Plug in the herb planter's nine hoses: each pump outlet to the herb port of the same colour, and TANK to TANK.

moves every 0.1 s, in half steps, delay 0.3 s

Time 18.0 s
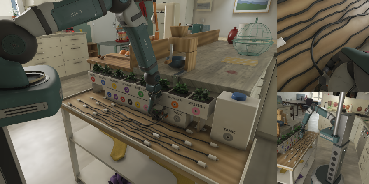C523 R530621446567572483440566545000t518537605i519560607m506545563e480486419

hold
hold
R510496506495498505500
R510494508492496510500
R510494508494498508500
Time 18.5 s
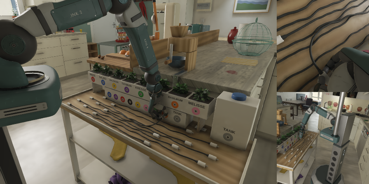C523 R531621447567572484440566545000t519537605i519560607m506545563e480486419

hold
hold
hold
R506496509501490496500
R507494511502482493500
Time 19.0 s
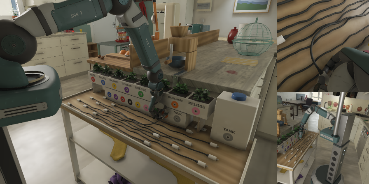C523 R531620447564575481436565541000t519538605i519560607m506545563e480487420

R510492514502478491500
R513490517503480489500
R515490519504486491500
R519490520502490493500
R520490522503494495500
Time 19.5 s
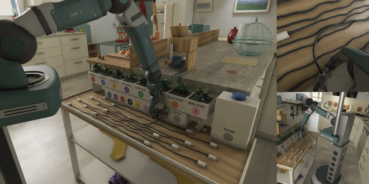C523 R531620448569572490434568533000t521538605i519560607m506545563e480486420

R522488523503496495500
hold
hold
hold
R508496508t499513492i503483491
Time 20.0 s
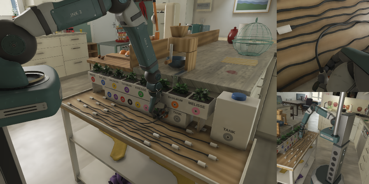C523 R532619450572570496434570529000t523539604i519561607m506545563e480486420

R500500498t499500500i500499500
R498500499501500498500t500498500i500502500
R498498499t500496501i500504500
R480484493t499492501i500505499m500499503
R458468490502500500500t496490502i499505500m500500506
R437450497507504496500t496493502i499503500m500498507
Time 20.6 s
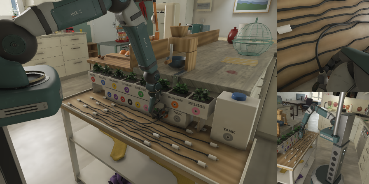C523 R532619449573568497435570529002t522537604i518563608m506545563e480485420

R424444509515510492500i499500500m500500506
R412456534521512493500t498500500i500499500m500500505
R405476557525510494500
R403492572528506495500t499500500m500500503
R404500576528504497500
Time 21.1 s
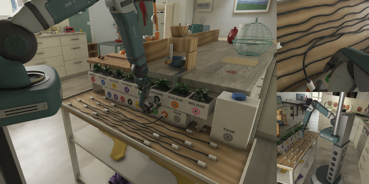C523 R518609450575566499439570538013t519527606i517567608m506543571e473473419

R404500576529504499500
R402500576529502501500
R402500578530502505500
R402502578529502507500
R402502578529502509500
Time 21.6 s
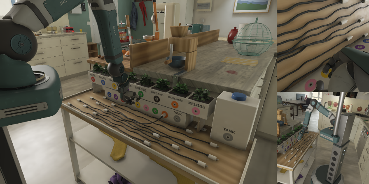C523 R494606468578562510444560557012t517527606i517567608m506543574e458469429

R402500578530502511500
R402500578530502513500
R404500578531500515500
R404502576530502519500
R405504575530502521500
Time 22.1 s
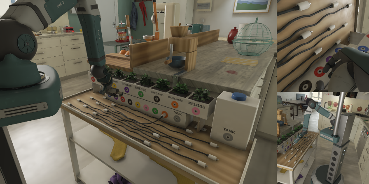C523 R467606491572564526442536573012t517527606i517567608m506543574e441474440

R416516577530504521500
R430532575529504524500
R451552568527508524500
R473562556522510521500
R488546534514506513500
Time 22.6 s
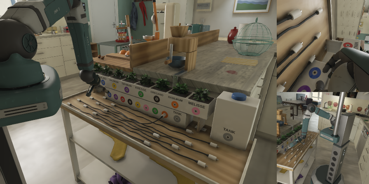C523 R447609509563567540440508580012t517527606i517567608m506543574e431481447

hold
R496502501502500501500
R498500500
hold
hold
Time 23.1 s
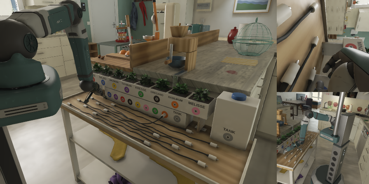C523 R442618519556569546445490583012t517527606i517567608m506543574e428496453

hold
Ri504488503
hold
Ri503487503
Ri500495504
Ri500499505
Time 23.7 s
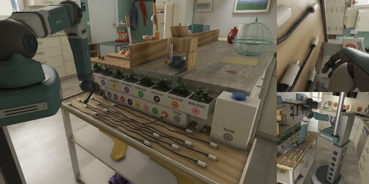C523 R442619519556569546445490583010t517527606i520562610m506543574e428497453

Ri500503506
Ri500505506
Ri500506506
Ri500507505
Ri500508505
hold
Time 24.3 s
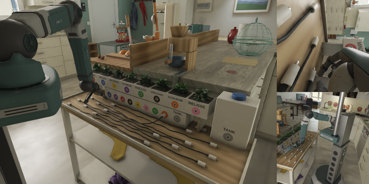C523 R442619519556569546445490583008t517527606i521558620m506543574e428497453

hold
R499502513501492487500
R498506525504484474500
R505514530505484470500
R515518527504488474500
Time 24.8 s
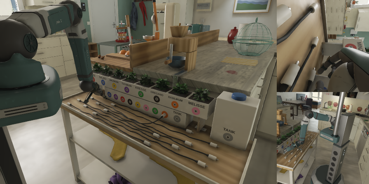C523 R442619519557568547444490582013t517527606i521567625m506543574e428497453

R514520515502494485500
R507520502
R498512492
R495504487
R489500482498502509500
